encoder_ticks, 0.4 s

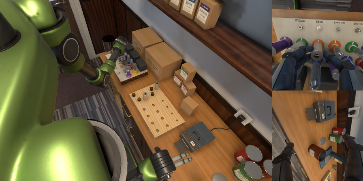R joints 6 -29 141 0 -109 0, 361 -249 206, 68 -7 -73, 73 -8 68, 126, tips 0 -75 146, 12 74 147, -12 74 147. L joints 44 19 80 -26 -72 -133, 444 628 121, 1 -5 -100, 3 100 -5, 20, tips 0 20 144, 12 -18 145, -12 -17 145. Torso joints 781. Base. Camera 143 -291 996, 25 53 -81, 90 -44 -2
2111,1715,3650,2049,811,2052,126,0,-75,146,12,74,147,-12,74,147,2551,2263,2958,1755,1232,530,20,0,20,144,12,-18,145,-12,-17,145,781,0,0,2048

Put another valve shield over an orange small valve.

2113,1714,3652,2049,811,2050,126,0,-75,146,12,74,147,-12,74,147,2551,2258,2981,1759,1211,521,5,0,-10,129,12,5,136,-12,5,135,781,0,0,2048
